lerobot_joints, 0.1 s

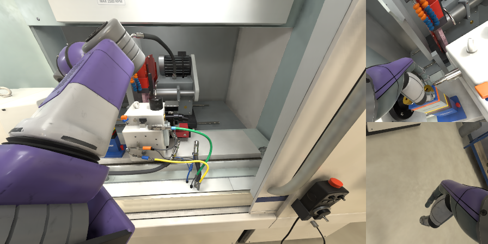R joints -26 11 12 86 -5 -51 33, 60 -373 639, -48 4 -88, 68 -62 -40, 13, tips 14 27 125, 15 67 125, 6 44 74, -10 40 66. L joints 129 27 98 83 -85 -56 -73, 279 702 1181, 0 0 -100, -68 -73 0, 16, tips 18 -31 124, 24 -60 125, 5 -63 124, -11 -43 55. Torso joints 539. Base. Head 37 31. Camera 75 53 1457, 68 52 -52, 60 -80 0
{"right_j1.pos": -25.9, "right_j2.pos": 10.9, "right_j3.pos": 12.2, "right_j4.pos": 85.7, "right_j5.pos": -5.4, "right_j6.pos": -51.4, "right_j7.pos": 33.1, "right_grip.pos": 14, "right_thumb_x.pos": 14.4, "right_thumb_y.pos": 27.0, "right_thumb_z.pos": 124.6, "right_index_x.pos": 15.2, "right_index_y.pos": 67.2, "right_index_z.pos": 125.4, "right_middle_x.pos": 6.1, "right_middle_y.pos": 43.7, "right_middle_z.pos": 74.4, "right_ring_x.pos": -9.8, "right_ring_y.pos": 40.2, "right_ring_z.pos": 65.6, "left_j1.pos": 128.7, "left_j2.pos": 26.8, "left_j3.pos": 98.4, "left_j4.pos": 83.2, "left_j5.pos": -84.8, "left_j6.pos": -56.0, "left_j7.pos": -72.7, "left_grip.pos": 17, "left_thumb_x.pos": 18.4, "left_thumb_y.pos": -30.6, "left_thumb_z.pos": 124.1, "left_index_x.pos": 23.6, "left_index_y.pos": -60.0, "left_index_z.pos": 124.9, "left_middle_x.pos": 5.1, "left_middle_y.pos": -63.0, "left_middle_z.pos": 124.4, "left_ring_x.pos": -10.7, "left_ring_y.pos": -43.0, "left_ring_z.pos": 55.5, "t1.pos": 539.4, "forward.pos": 0.0, "left.pos": 0.0, "turn_left.pos": 0.0, "pan.pos": 37.2, "tilt.pos": 31.4}

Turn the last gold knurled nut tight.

{"right_j1.pos": -26.0, "right_j2.pos": 10.9, "right_j3.pos": 12.2, "right_j4.pos": 85.8, "right_j5.pos": -5.5, "right_j6.pos": -51.4, "right_j7.pos": 33.2, "right_grip.pos": 14, "right_thumb_x.pos": 14.5, "right_thumb_y.pos": 27.5, "right_thumb_z.pos": 124.1, "right_index_x.pos": 15.0, "right_index_y.pos": 66.9, "right_index_z.pos": 125.4, "right_middle_x.pos": 6.3, "right_middle_y.pos": 43.2, "right_middle_z.pos": 74.0, "right_ring_x.pos": -9.8, "right_ring_y.pos": 40.2, "right_ring_z.pos": 65.7, "left_j1.pos": 129.4, "left_j2.pos": 28.8, "left_j3.pos": 98.3, "left_j4.pos": 80.9, "left_j5.pos": -85.7, "left_j6.pos": -58.6, "left_j7.pos": -76.0, "left_grip.pos": 1, "left_thumb_x.pos": 8.4, "left_thumb_y.pos": -56.6, "left_thumb_z.pos": 113.1, "left_index_x.pos": 21.5, "left_index_y.pos": -48.2, "left_index_z.pos": 120.5, "left_middle_x.pos": 5.5, "left_middle_y.pos": -52.2, "left_middle_z.pos": 119.7, "left_ring_x.pos": -10.7, "left_ring_y.pos": -42.5, "left_ring_z.pos": 55.7, "t1.pos": 539.5, "forward.pos": 0.1, "left.pos": -0.1, "turn_left.pos": 0.0, "pan.pos": 37.2, "tilt.pos": 31.4}
